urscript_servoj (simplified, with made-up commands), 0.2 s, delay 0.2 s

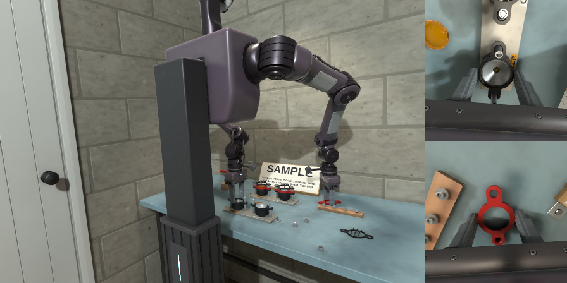R joints 74 22 -127 58 -45 8 8, 528 -224 14, 0 0 -100, 80 60 0, 56. L joints 68 22 -122 113 -58 -34 88, 238 72 62, 0 0 -100, -100 -1 0, 55. Torso joints 884. Base. Camera -600 -560 439, 74 67 -11, 66 -75 -7
right: servoj([1.2948, 0.3887, -2.2225, 1.0170, -0.7861, 0.1344, 0.1327])
right: rq_move(125)
left: servoj([1.1900, 0.3826, -2.1375, 1.9708, -1.0172, -0.5937, 1.5288])
left: rq_move(126)
set_torso([0.884])
set_base([0.000, 0.000, 0.0000])

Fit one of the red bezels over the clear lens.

right: servoj([1.3024, 0.3934, -2.2202, 1.0277, -0.7919, 0.1323, 0.1342])
right: rq_move(138)
left: servoj([1.1951, 0.3833, -2.1320, 1.9804, -1.0286, -0.5919, 1.5394])
set_base([0.000, 0.000, 0.0002])
